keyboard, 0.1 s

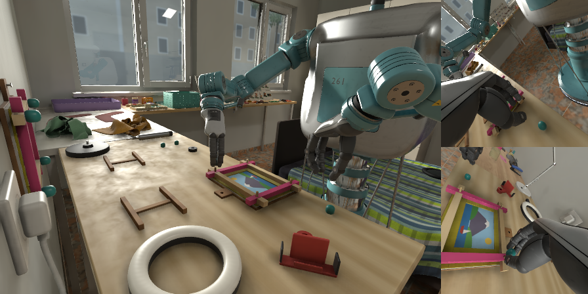R -4 220 579, 1 100 0, 1 0 -100, 9, tips 15 35 123, 24 60 125, 6 59 125. L 234 187 452, 1 100 2, 37 2 -93, 23, tips 15 -27 124, 24 -66 125, 6 -66 125. Base. Camera 275, 1 30 95, 100 -4 0

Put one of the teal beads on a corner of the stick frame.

R> a1 f2 x9
